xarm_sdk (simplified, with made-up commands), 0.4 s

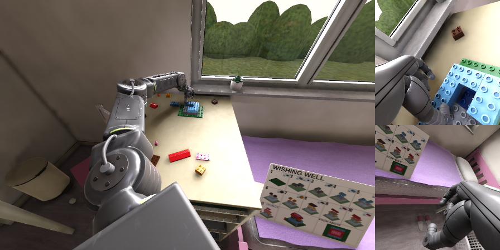R 420 -468 887, 0 0 -100, 99 14 0, 22, tips 14 15 90, 13 63 92, 5 37 62, -8 34 55, -18 33 50. L 527 653 877, 1 -2 -100, -94 -35 -1, 32, tips 13 -9 92, 13 -69 92, 5 -37 58, -9 -34 51, -18 -34 45. Base. Head 55 41. Camera 100 69 1300, 43 62 -66, 82 -57 0
right.set_servo_cartesian([419.8, -468.3, 887.3, -179.9, 0.1, 98.1])
right.set_gripper_position(231)
right.move_thumb(14.1, 15.5, 90.3)
right.move_index(13.4, 63.5, 91.6)
right.move_middle(5.3, 36.5, 61.9)
right.move_ring(-8.3, 33.7, 55.5)
right.move_little(-18.2, 32.7, 49.7)
left.set_servo_cartesian([527.4, 653.1, 876.8, -179.5, -1.1, -69.6])
left.set_gripper_position(335)
left.move_thumb(12.6, -9.0, 91.7)
left.move_index(13.0, -69.2, 92.3)
left.move_middle(5.4, -37.5, 57.6)
left.move_ring(-8.6, -33.7, 50.7)
left.move_little(-18.5, -33.5, 45.1)
base.move(0.0, 0.0, 0.0)
head.move(54.9, 41.2)

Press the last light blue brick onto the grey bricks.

right.set_servo_cartesian([420.2, -468.5, 886.9, -179.9, 0.1, 98.1])
right.set_gripper_position(234)
right.move_thumb(14.0, 15.4, 90.3)
right.move_index(13.1, 63.5, 91.5)
right.move_middle(5.4, 36.7, 61.4)
right.move_ring(-8.4, 33.7, 55.0)
right.move_little(-18.0, 32.7, 49.4)
left.set_servo_cartesian([501.8, 694.4, 875.9, -179.3, -0.4, -39.3])
left.set_gripper_position(359)
left.move_thumb(12.5, -8.2, 91.6)
left.move_index(13.0, -70.1, 92.2)
left.move_middle(5.4, -36.9, 61.5)
left.move_ring(-8.6, -33.6, 53.4)
left.move_little(-17.5, -33.0, 49.1)
